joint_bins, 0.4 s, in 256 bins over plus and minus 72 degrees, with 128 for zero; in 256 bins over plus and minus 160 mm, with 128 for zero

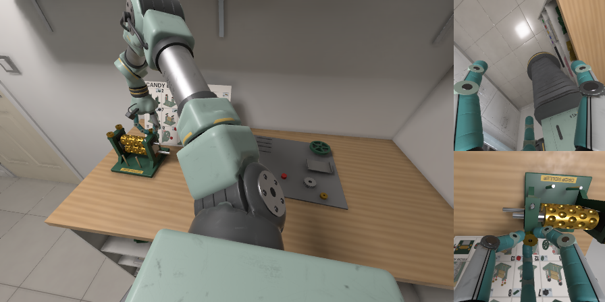R joints -43 138 -20 70 -33 65 155, 443 -614 163, 0 1 -100, 89 -46 0, 18, tips 0 -17 146, 19 5 147, -14 4 145. L joints 129 10 -94 75 -99 129 -68, 452 11 433, 0 0 -100, 0 -100 0, 142, tips 0 82 147, 71 -41 147, -71 -41 147. Torso joints 399. Base. Head -80 42. Camera 40 -86 581, 13 -73 -67, -98 -18 0

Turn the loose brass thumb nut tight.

128 128 128 128 128 128 127 17 128 107 140 157 138 147 108 141 142 128 128 128 128 128 128 128 255 128 128 128 128 128 128 128 128 128 128 128 128 128 128 128
